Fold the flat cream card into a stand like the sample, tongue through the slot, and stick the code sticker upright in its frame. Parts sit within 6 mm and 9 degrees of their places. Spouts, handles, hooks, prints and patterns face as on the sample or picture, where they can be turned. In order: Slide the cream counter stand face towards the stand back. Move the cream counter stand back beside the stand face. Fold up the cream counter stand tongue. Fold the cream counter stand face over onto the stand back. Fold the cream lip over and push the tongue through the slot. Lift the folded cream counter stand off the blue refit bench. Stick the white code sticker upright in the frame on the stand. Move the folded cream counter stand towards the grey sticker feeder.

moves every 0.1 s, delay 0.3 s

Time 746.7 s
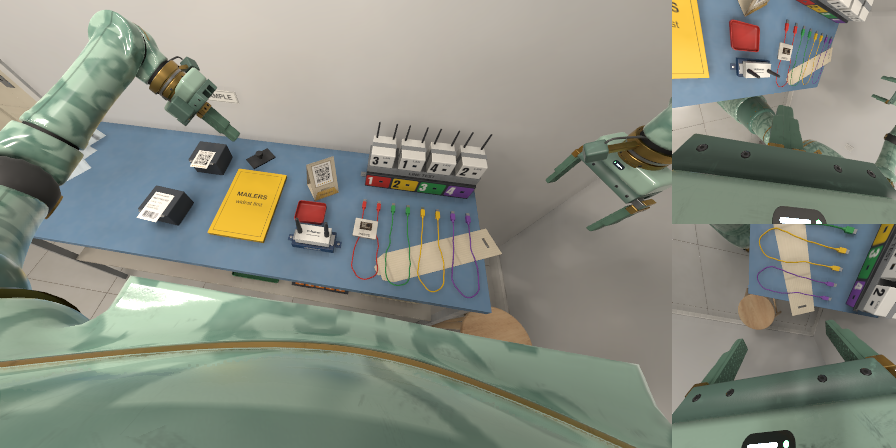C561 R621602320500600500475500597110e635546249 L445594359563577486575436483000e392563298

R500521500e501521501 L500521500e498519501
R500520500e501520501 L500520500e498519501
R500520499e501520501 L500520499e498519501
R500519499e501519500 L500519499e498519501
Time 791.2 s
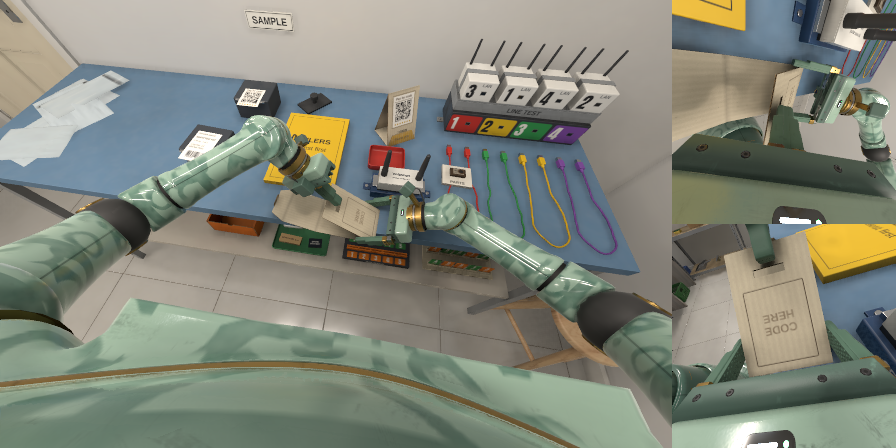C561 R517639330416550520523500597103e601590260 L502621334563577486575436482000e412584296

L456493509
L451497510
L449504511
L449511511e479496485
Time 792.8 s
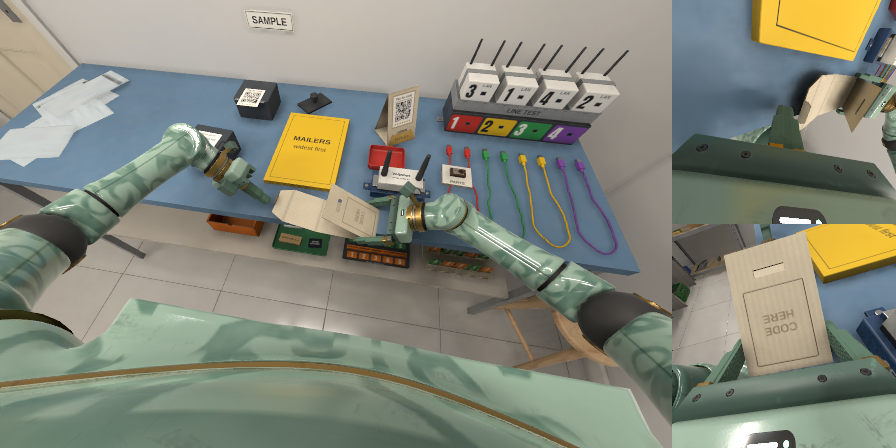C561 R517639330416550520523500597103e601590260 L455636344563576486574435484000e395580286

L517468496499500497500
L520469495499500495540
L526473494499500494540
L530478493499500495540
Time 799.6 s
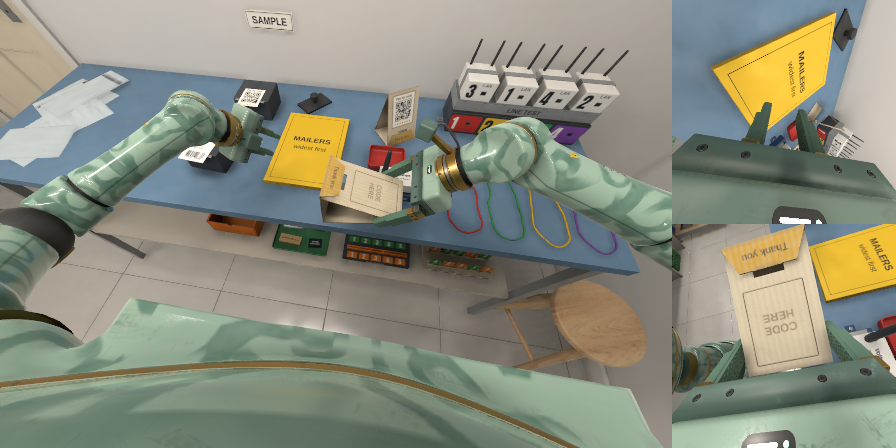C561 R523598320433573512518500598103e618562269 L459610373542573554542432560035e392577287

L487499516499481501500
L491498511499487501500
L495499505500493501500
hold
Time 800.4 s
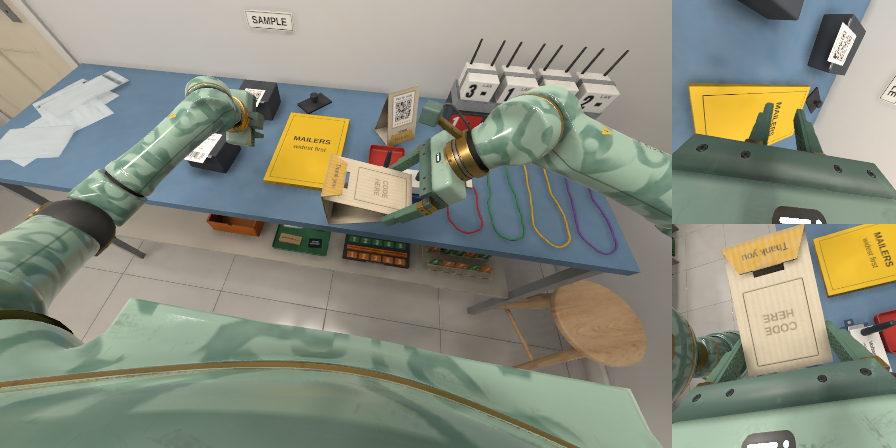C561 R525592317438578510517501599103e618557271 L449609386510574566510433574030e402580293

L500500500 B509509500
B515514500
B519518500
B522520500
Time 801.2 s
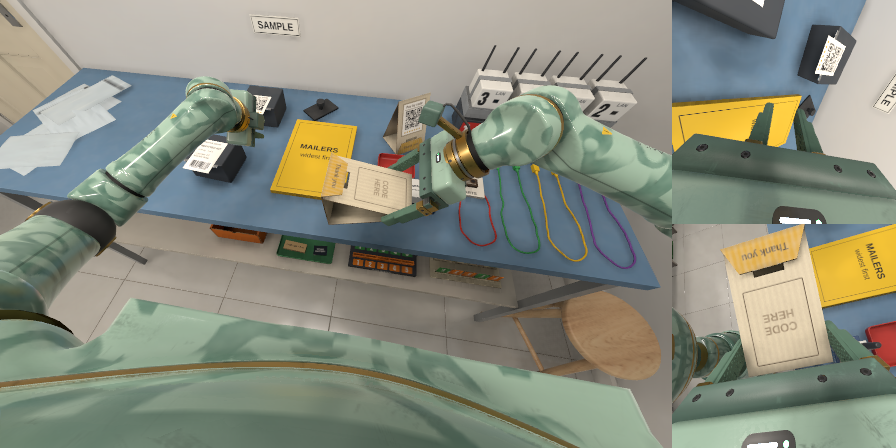C561 R525592317438578510517501599103e618557271 L449609386509574566510433574030e402580293

B522521500
B519518500
B515514500
B511510500
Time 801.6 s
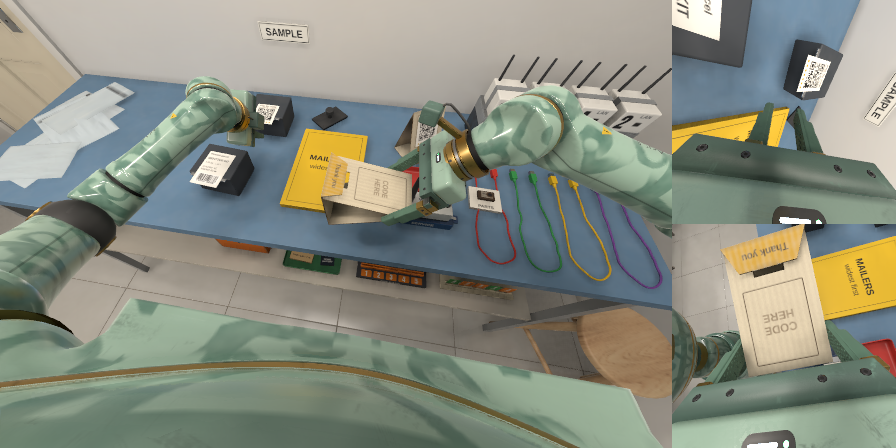C561 R525592317438578510517501599103e619557269 L450609386510575566510433574030e403580291

B506506500
hold
hold
hold
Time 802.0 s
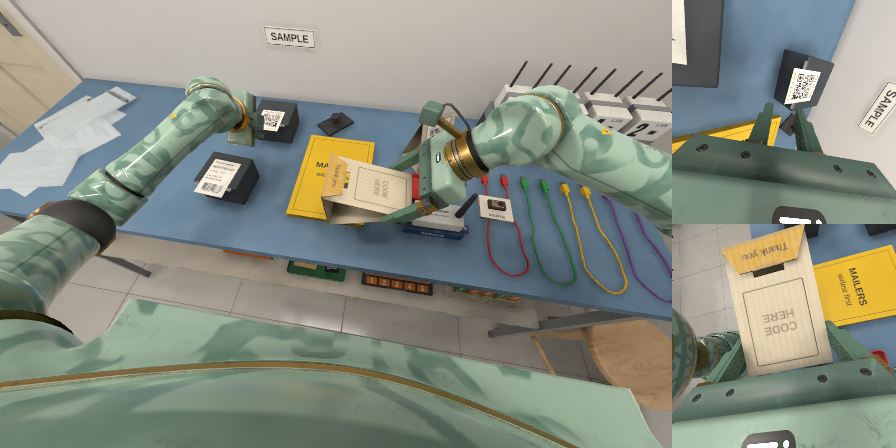C561 R525592317438578510517501599103e619557270 L450609386510575566510433574030e402580292

hold
hold
hold
hold
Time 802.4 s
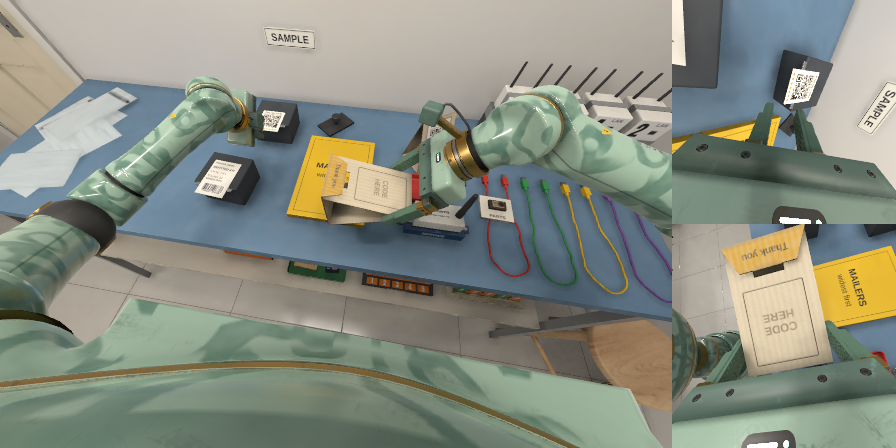C561 R525592317438578510517501599103e618557271 L449609386510574566510433574030e402580293

L499504506
L498509514500501500500
L497514521
L497516523501501500500
L498515521
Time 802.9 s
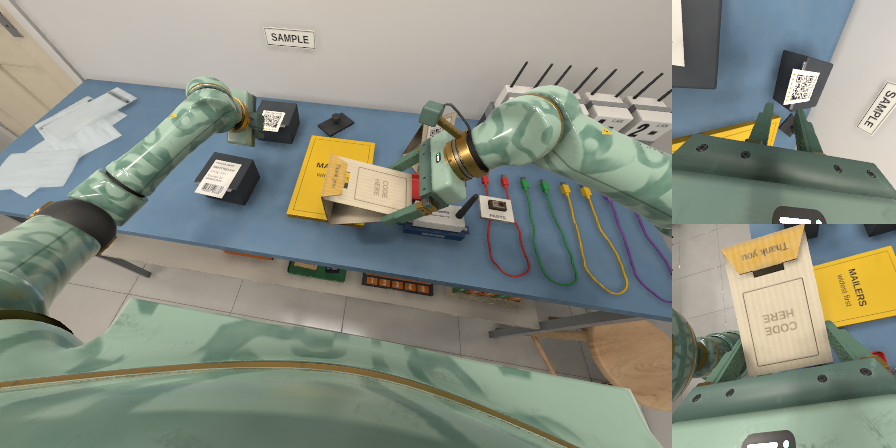C561 R525592317438578510517501599103e618557271 L449610388510575566510433574030e403580294

L499513517
L500512514500501500500
L501510512500501500497
L502504509
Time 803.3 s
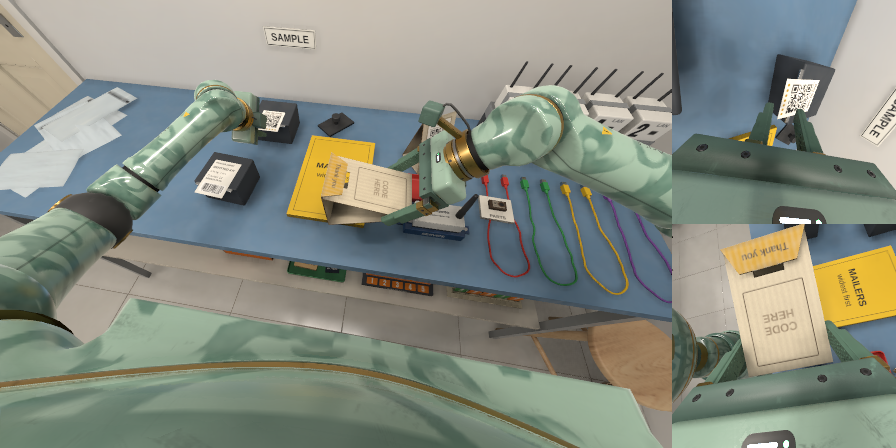C561 R525592317438578510517501599103e618557271 L448616396510574566511433573030e408580297

L501498507500500501497
L501493506
L501493505501499500497
L501495504
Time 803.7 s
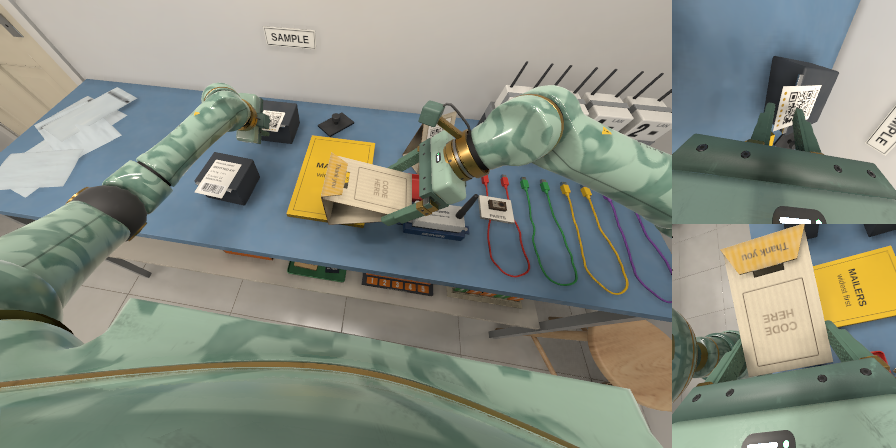C561 R525592317438578510517501599103e618557271 L448620402511574566512433573027e412580299

L500499502500500500497
hold
L499499499500500500497
hold
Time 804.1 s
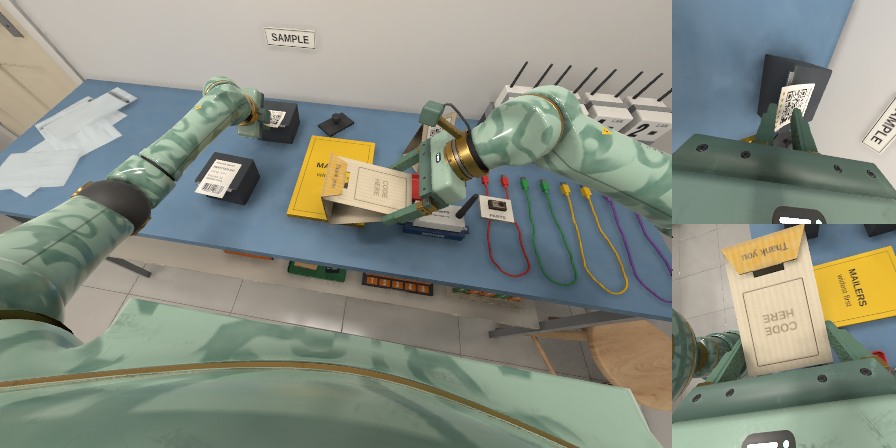C561 R525592317438578510517501599103e618557271 L449618404510574566512433573021e414579301

L500500500500500500497
hold
L500499499500500500497
hold
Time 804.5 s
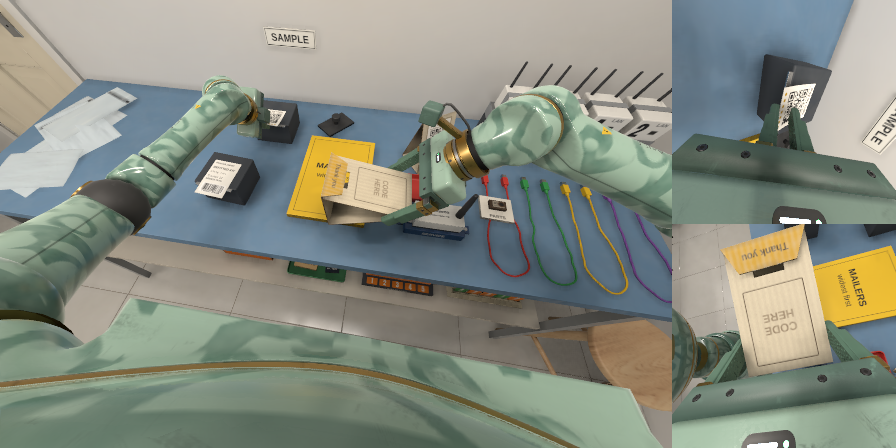C561 R525592317438578510517501599103e618557271 L449618404510574566512433573015e414579301

L500499499500500500497
hold
hold
hold
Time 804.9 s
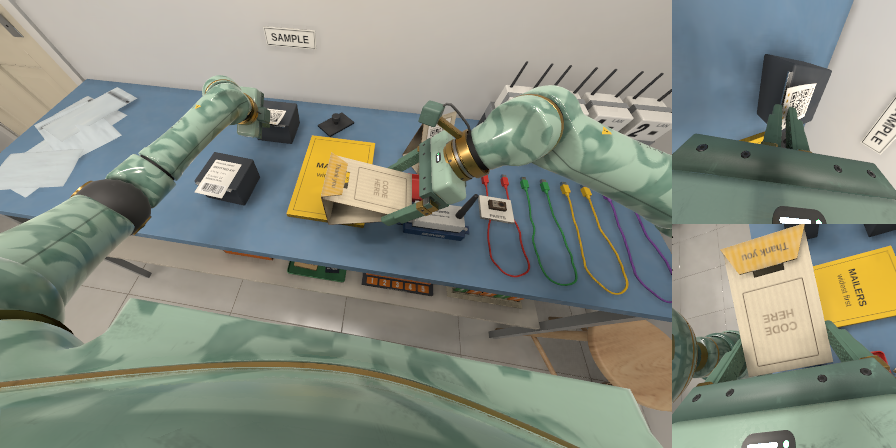C561 R525592317438578510517501599103e618557271 L449618404510574566512433573008e414579301

L500500498500500500497
hold
hold
hold
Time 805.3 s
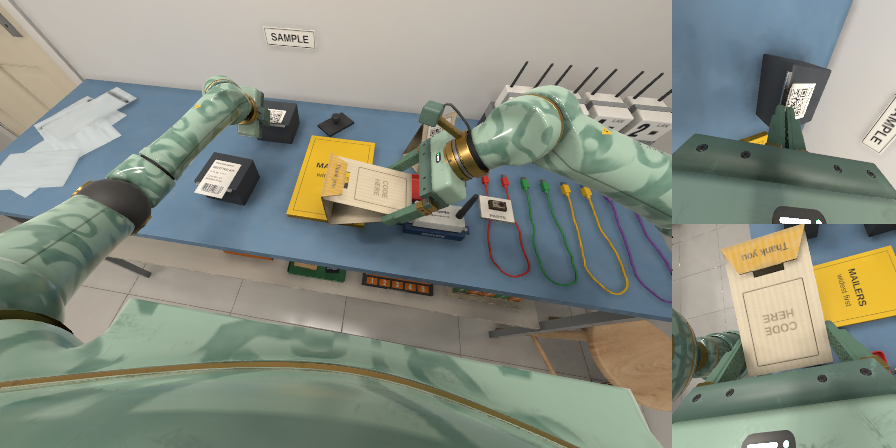C561 R525592317438578510517501599103e618557271 L449618404510574566512433573002e414579301

L500495498
L500489501
L500482503
L500479504
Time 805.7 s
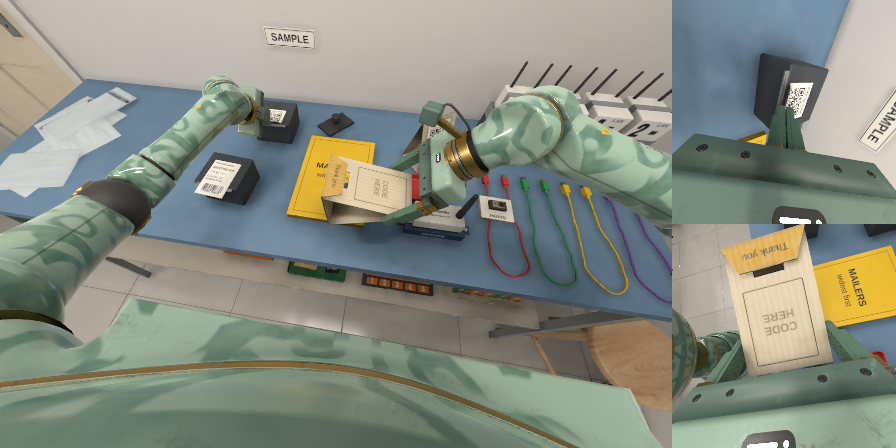C561 R525592317438578510517501599103e618557271 L449617405511573568512432572000e414579301

L501475504
L501473503
L501474502e497488506
L500477501
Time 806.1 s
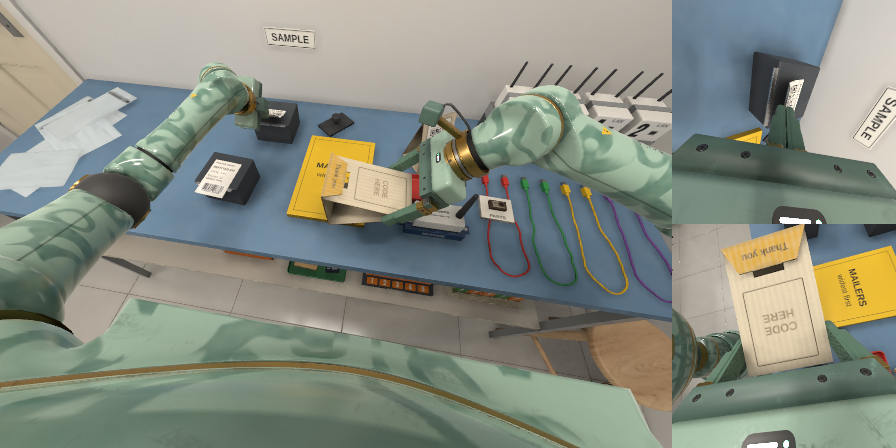C561 R525592317438578510517501599103e618557271 L449611406510574566512433573000e414576303

L500486500
hold
hold
hold
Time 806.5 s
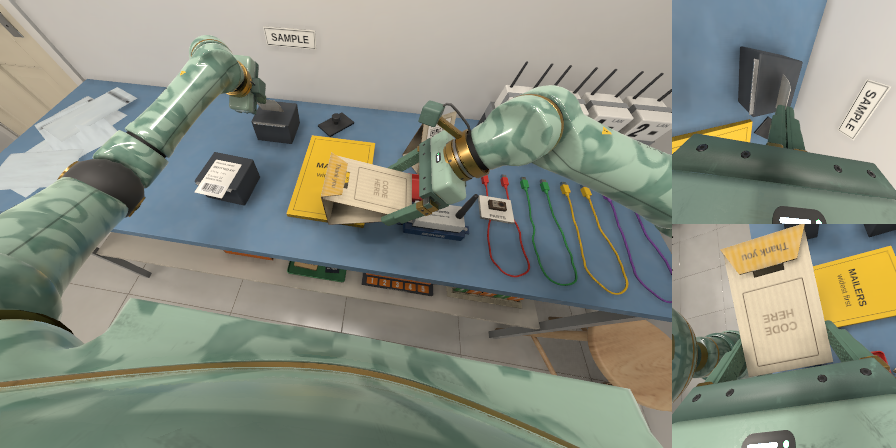C561 R525592317438578510517501599103e618557271 L449601407510574566512433573000e414572306

L504494494500504500500
L509488488499508501500
L515481479499513501500
L521474472499517501500
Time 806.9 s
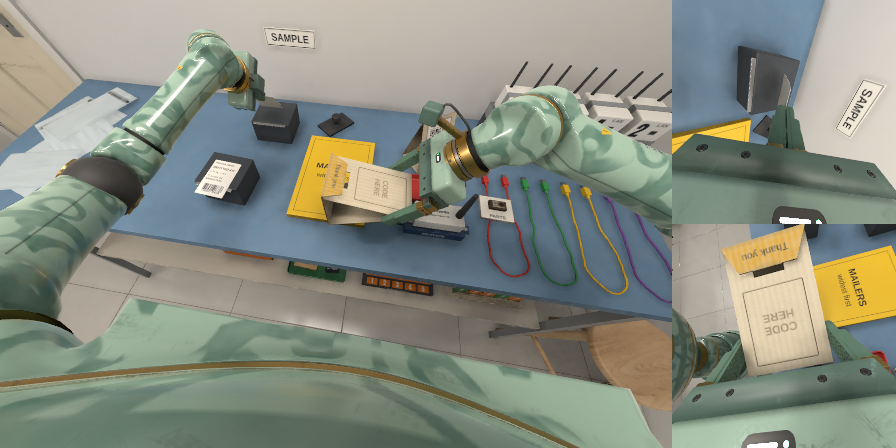C561 R525592317438578510517501599103e618557271 L449600407510574566512433573000e414572306

L525469466499521501500
L528467463498523502500
L529466462498524502500
L529466461498524502500
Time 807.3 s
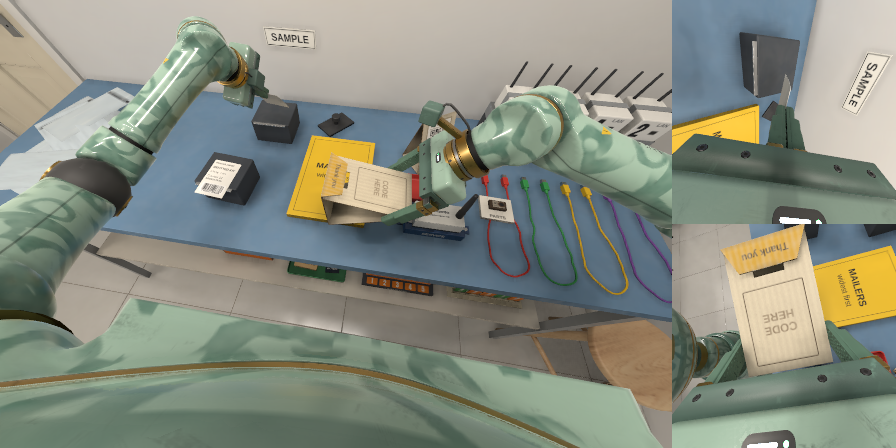C561 R525592317438578510517501599103e618557271 L455593399521575563525434571000e409571304

L528466461498524502500
L528467460498524502500
L529470458498524502500
L530474456498524502500
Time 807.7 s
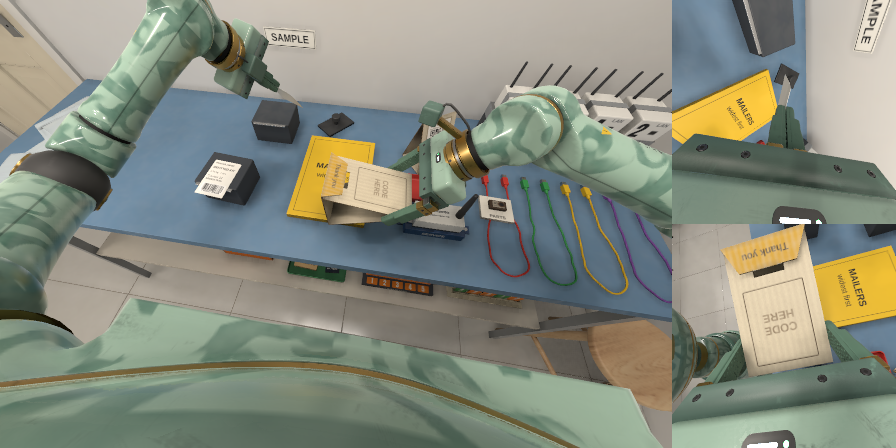C561 R525592317438578510517501599103e618557271 L467579384537577552549436559000e405566304

L532478454498524501500
L533482452497524501500
L534487450498523502500
L534492449498522502500
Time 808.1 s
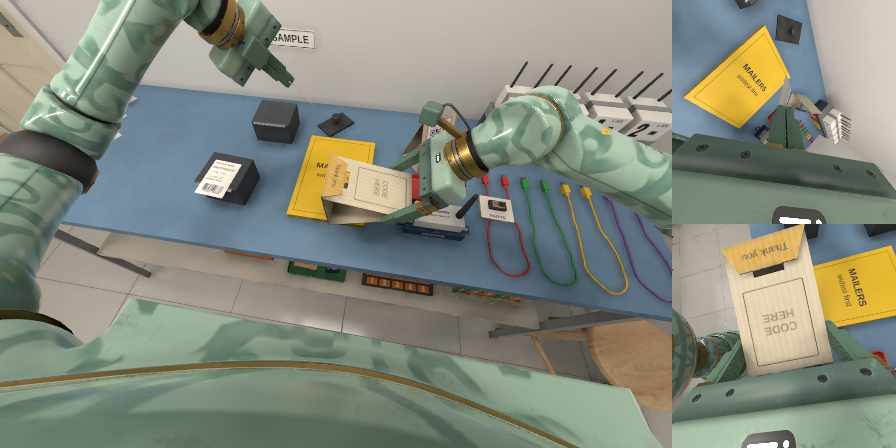C561 R525592317438578510517501599103e618557271 L479566367550579536568439541000e404560307

L534496449498522502500e518499509
L534499449498522501500
L533500451498520501500
L531501455498518501500
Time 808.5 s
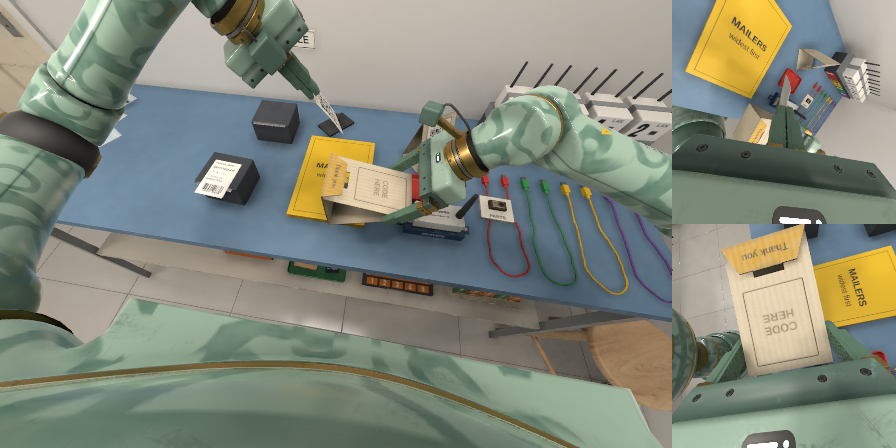C561 R525592317438578510517501599103e618557271 L493561347556581516579442518000e408556311

L528503464498514501500
L525505473499510501500e524505506
L525509482500507500500
L526514488500504500500
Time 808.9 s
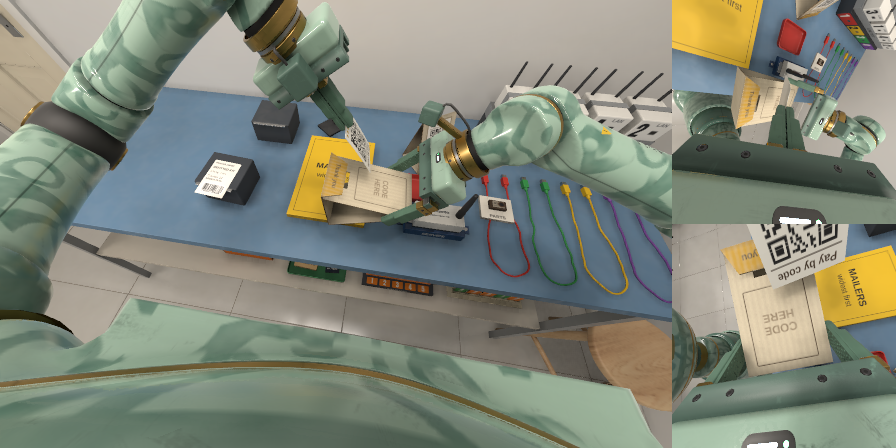C561 R525592317438578510517501599103e618557271 L507561327556583498583444495000e417555314

L523513493
L517511496
L509506498
hold
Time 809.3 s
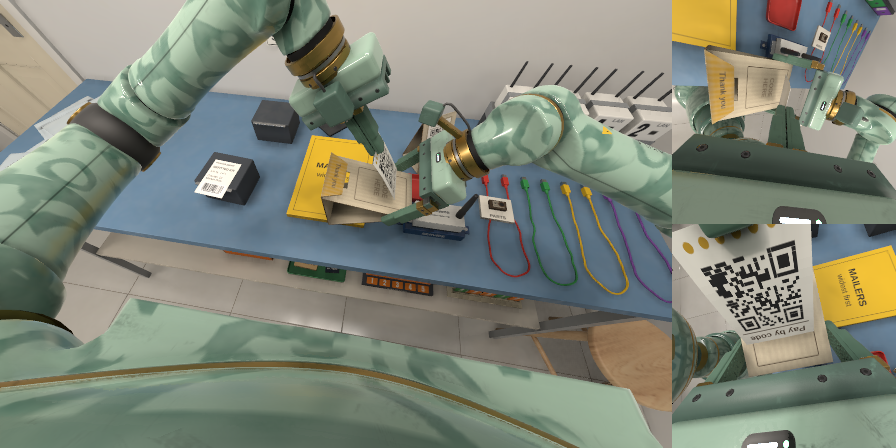C561 R525592317438578510517501599103e618557271 L519566318555583491582445486000e429559316

hold
hold
hold
L498503501500499500500
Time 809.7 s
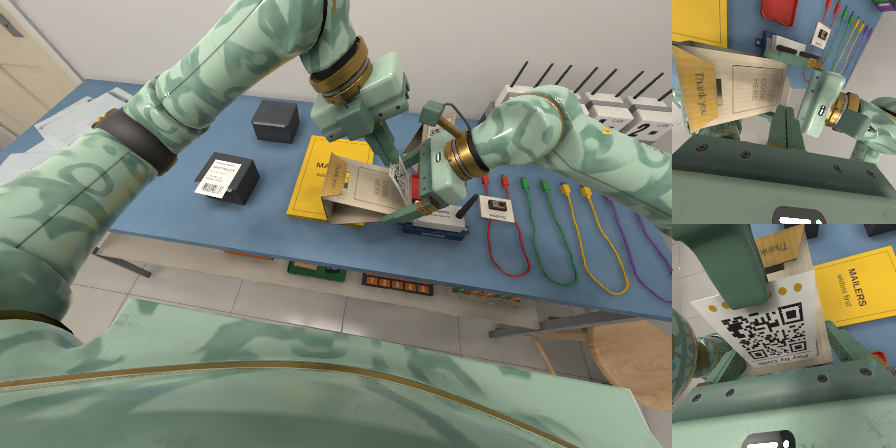C561 R525592317438578510517501599103e618557271 L522568317555583491582445487000e431560316

L495507502
L494509502500499499500
L495509501
L495507500e496509495
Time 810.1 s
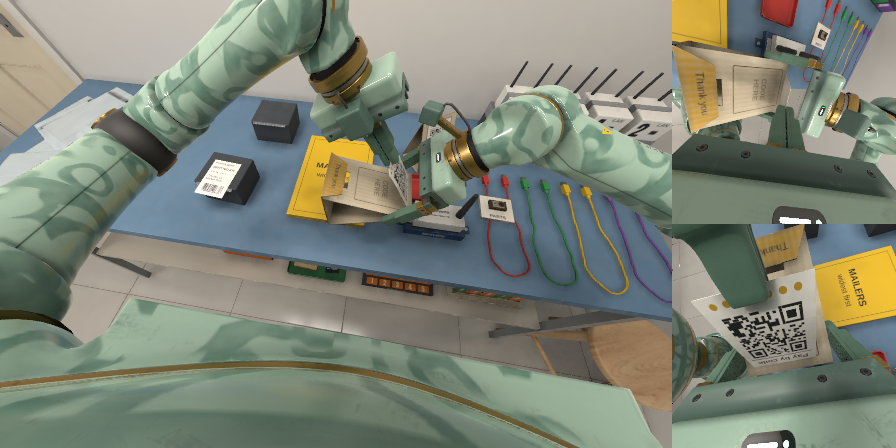C561 R525592317438578510517501599103e618557271 L522568317555583492582444487000e431560316

L493506500e495508496
L493506501
L494507501
L495506500
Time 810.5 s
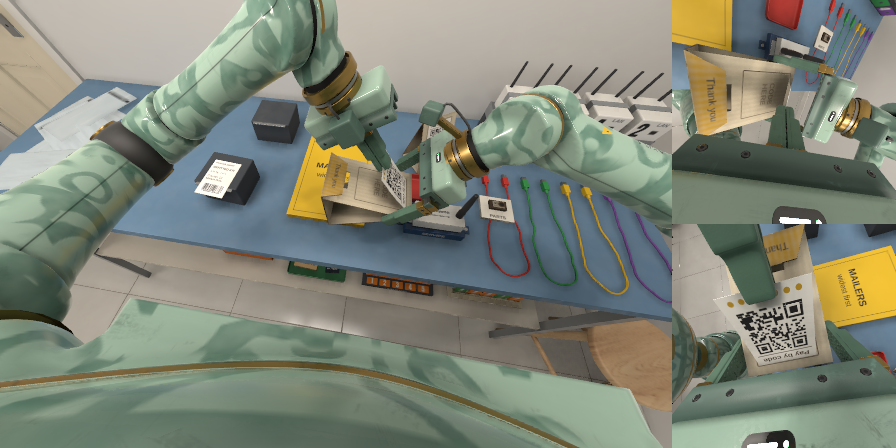C561 R525592317438578510517501599103e618557271 L519573318556583492582444488000e427565314

L496506500
L496506500
L497506500
L497505500
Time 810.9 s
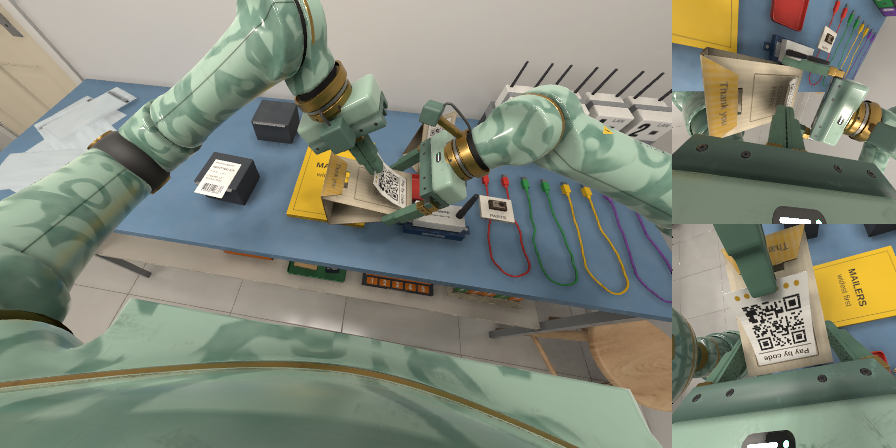C561 R525591317438578510517501599103e618557271 L517575318556583492582444488000e426566313

L497505500
L498505500
L498504500
L498503500
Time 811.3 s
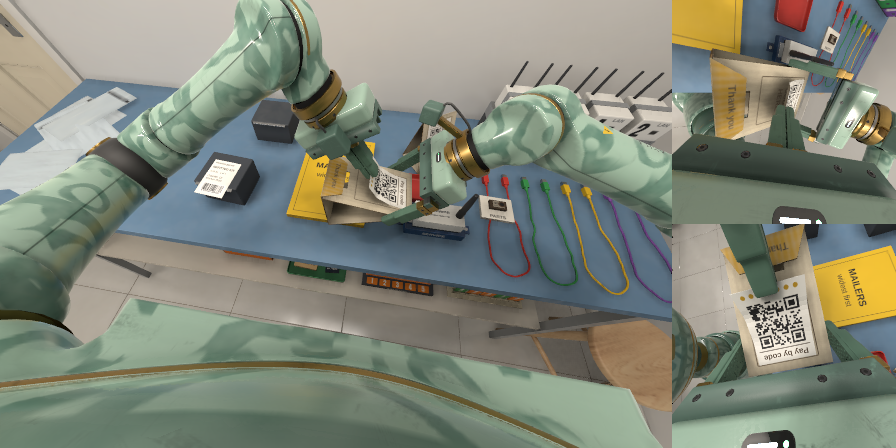C561 R525591317438578510517501599103e618557271 L516578319556583492582444488000e424569311

L498503500
L498502500
L498500500
hold
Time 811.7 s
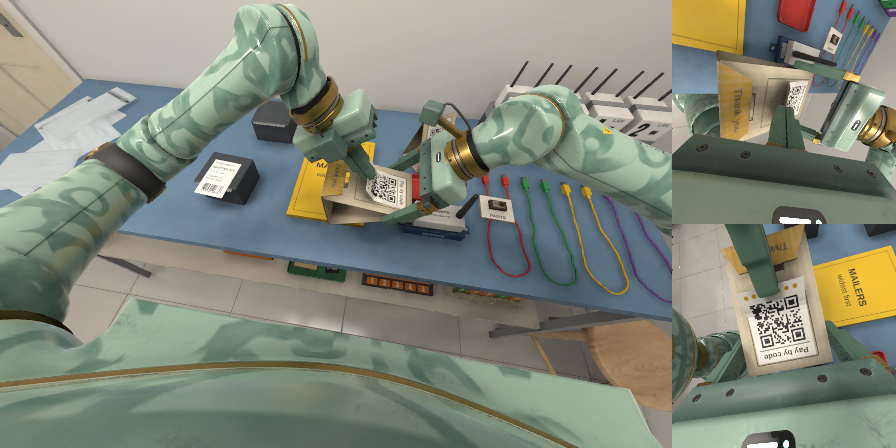C561 R525591317438578510517501599103e618557271 L515579319556583492582444488000e423569310

hold
hold
L499499500500500501510
L498498500500500501509
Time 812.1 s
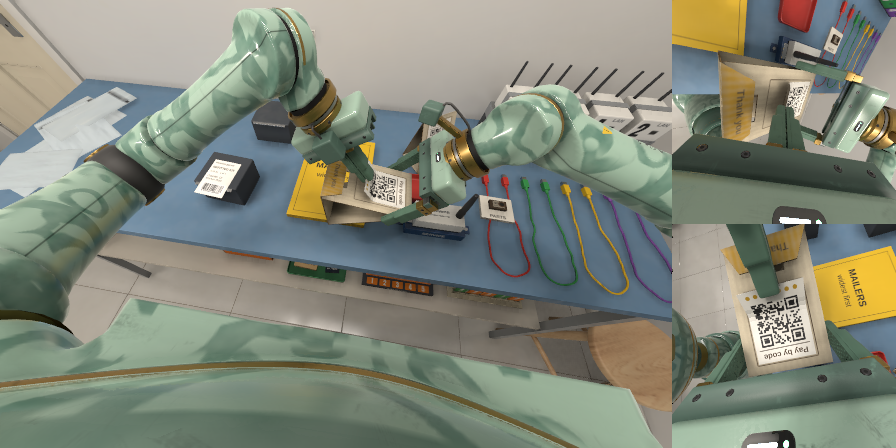C561 R524591317438578510517501599103e618557271 L514580319556583492582444488000e422570310

L496494500
L494491500
L492489500
L491489500
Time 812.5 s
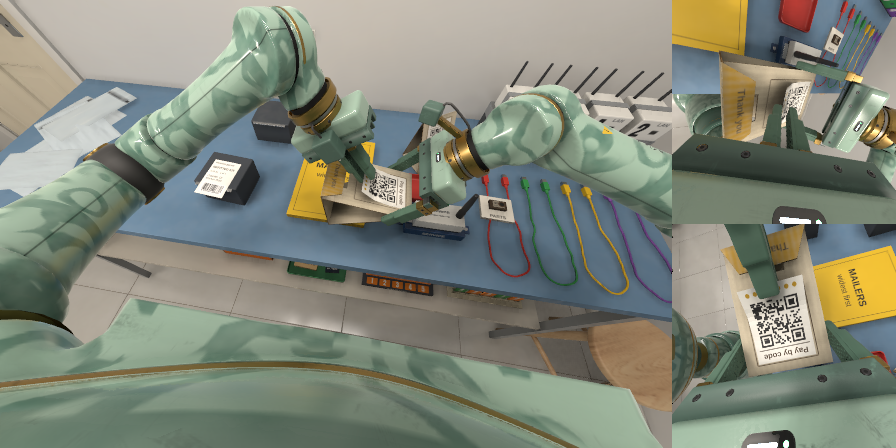C561 R525591317438578510517501599103e618557271 L514580319555583492582444488008e422569310

L487489501e491495499
L483489502
L478488503
L474486504
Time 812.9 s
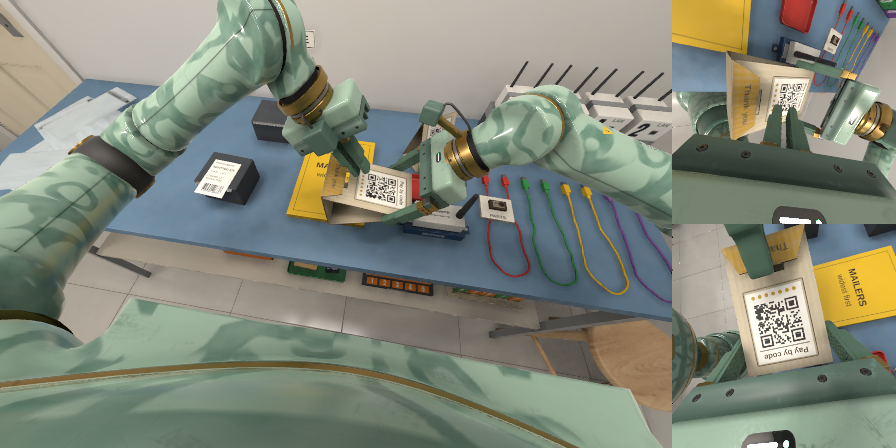C561 R525592317438578510517501599103e618557271 L511576319555583492582444488008e420566311

L476488503
L482491502
L491495501500500500500
hold
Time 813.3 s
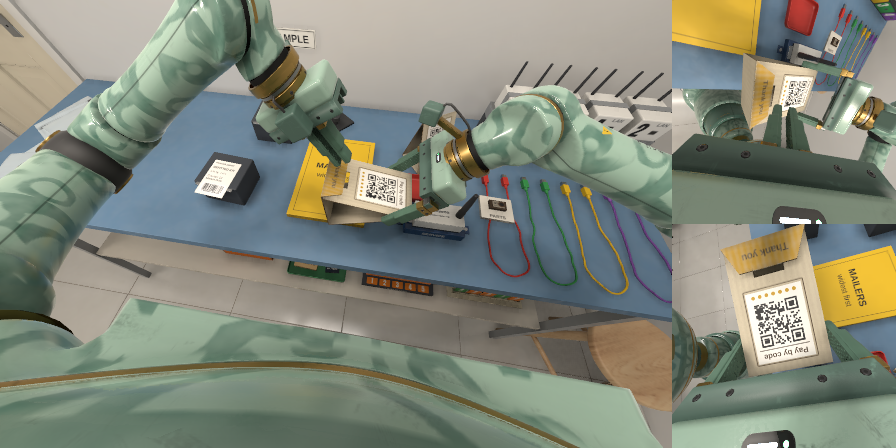C561 R525592317438578510517501599103e618557271 L502571321555583492582444488008e412563310

hold
B500501501
B501508511
B502520528
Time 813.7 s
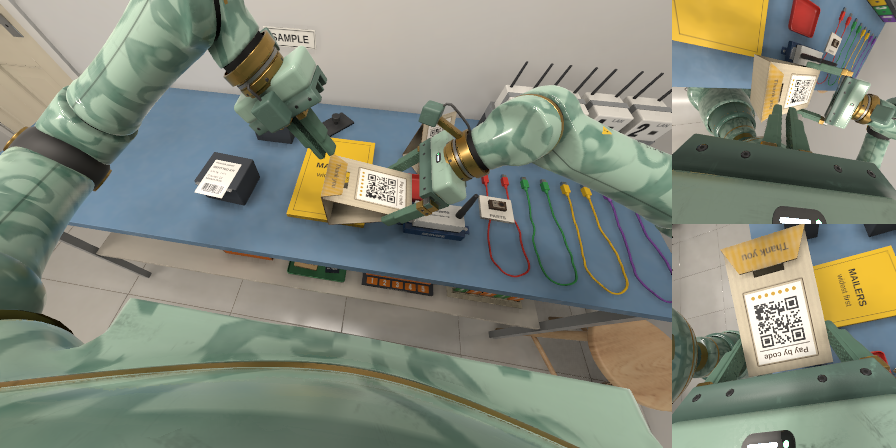C561 R525592317438578510517501599103e618557271 L498568321555583492582444488008e408561309

B502532545
B502540556
B502541558
B502536550
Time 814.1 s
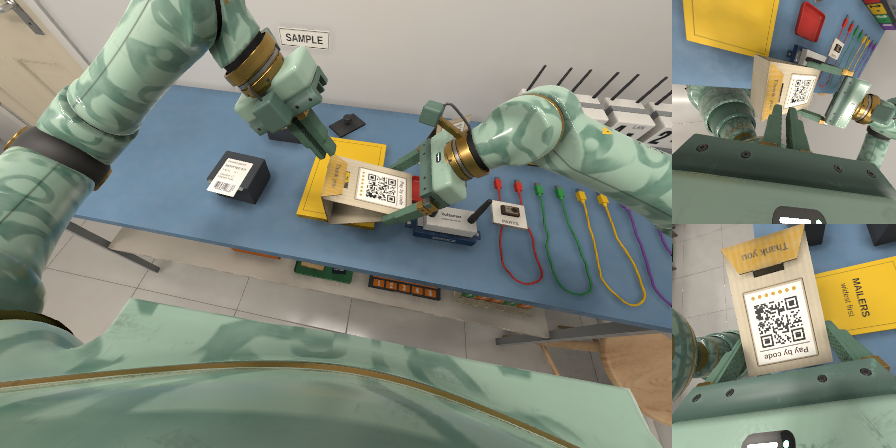C561 R524592317437577510517501599103e619557269 L497568321555583492582445488008e410561310

B502525535
B501513517
B503510514
B506518527
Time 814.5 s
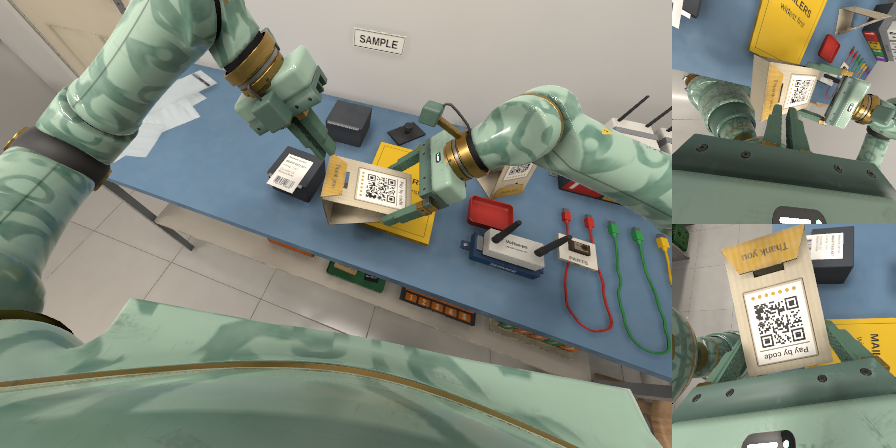C561 R525592317438578510517501599103e621557269 L498568321556583492582444488008e412561309

B510531546
B511539557
B511540558
B510534549
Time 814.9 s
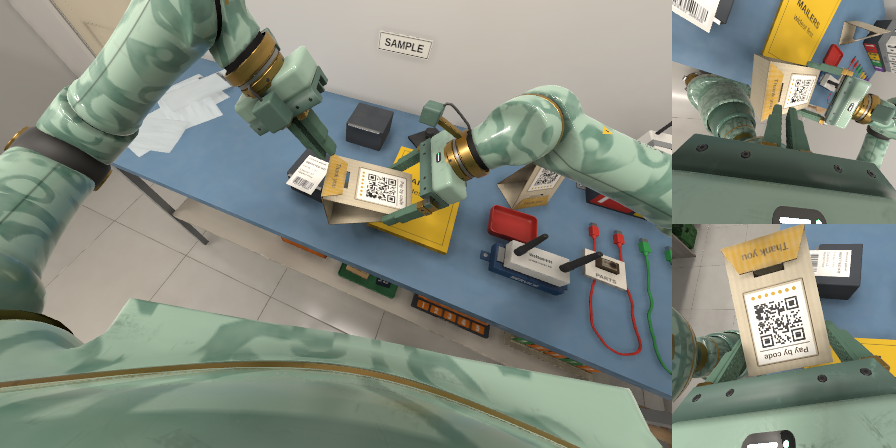C561 R524592317437577510517500599103e619557269 L497568322555583492582445488008e409561310

B507523534
B504511516
B505509514
B510516526
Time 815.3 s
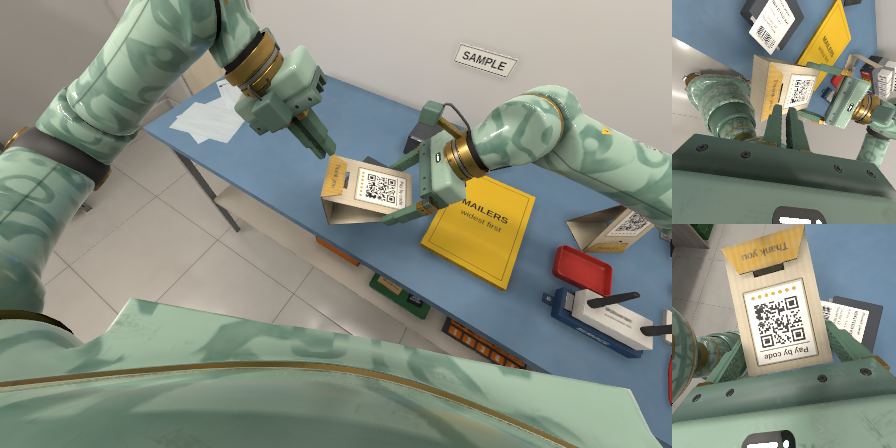C561 R525592317438578510517501599103e621557269 L498568321556583492582444488008e411561309

B515527544
B519534554
B520536556
B517531550
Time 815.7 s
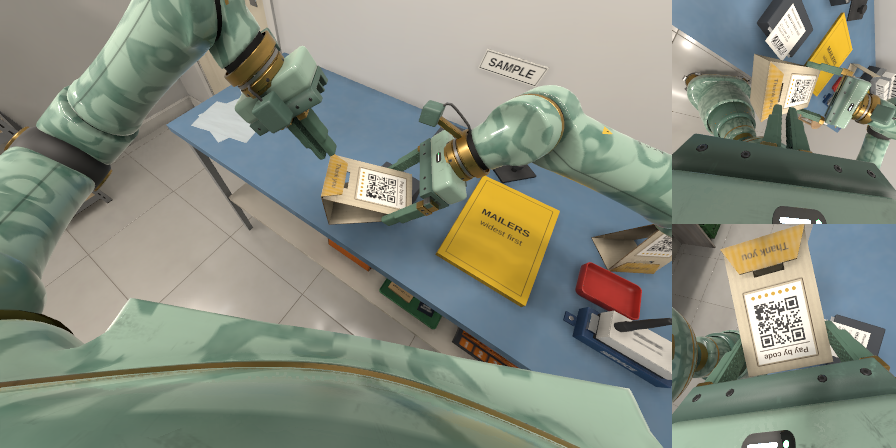C561 R524592317437577510517500599103e619557269 L497568322555583493582445488008e409561310

B512522537
B507511519
hold
hold
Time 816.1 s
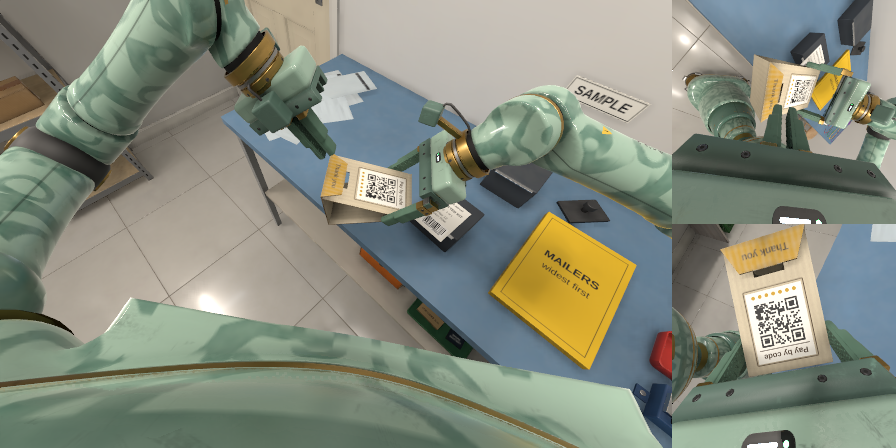C561 R525592317438578510517501599103e621557268 L498569321556583492582444488008e411561309

hold
hold
hold
hold
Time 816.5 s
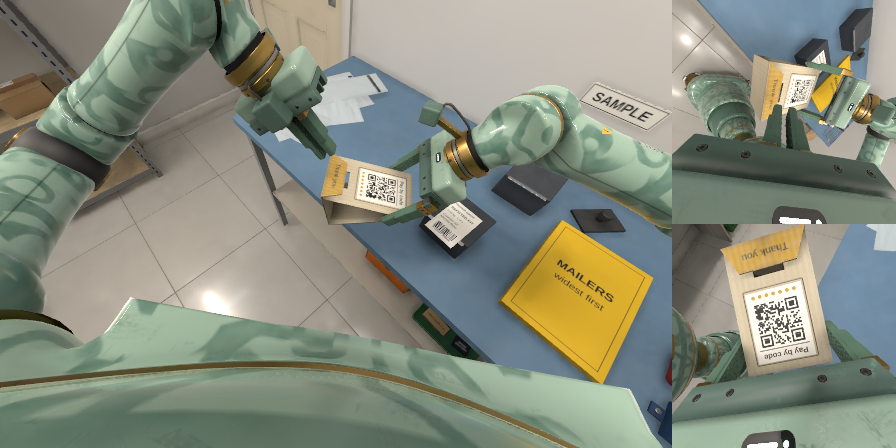C561 R524592317438578510517501599103e618557271 L498568321555583492582444488008e407561309

hold
R501500500502497497500 L491501500500497500504
R501502502504494493500 L480503502500494499514
R502503504507490489500 L466506504500490498500
